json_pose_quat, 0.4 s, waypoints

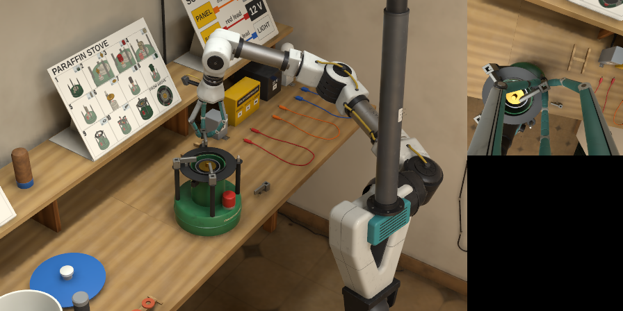R 698 -5 254, 18 2 -98, -1 -100 -2, 18, tips 0 -17 199, 11 6 198, -13 7 199. Base. Camera -728 1181 1534, 59 -54 -59, -67 -75 2
{"arm": {"position": [0.698, -0.005, 0.254], "rotation": [0.010, -0.996, 0.006, -0.089], "gripper": 0.018, "thumb": [0.000, -0.017, 0.199], "index": [0.011, 0.006, 0.198], "middle": [-0.013, 0.007, 0.199]}, "base": [0.000, 0.000, 0.000]}

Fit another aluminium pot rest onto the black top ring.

{"arm": {"position": [0.699, -0.001, 0.248], "rotation": [0.011, -0.996, 0.006, -0.092], "gripper": 0.004, "thumb": [-0.001, -0.007, 0.196], "index": [0.005, 0.002, 0.196], "middle": [-0.002, -0.002, 0.194]}, "base": [0.000, 0.000, -0.001]}
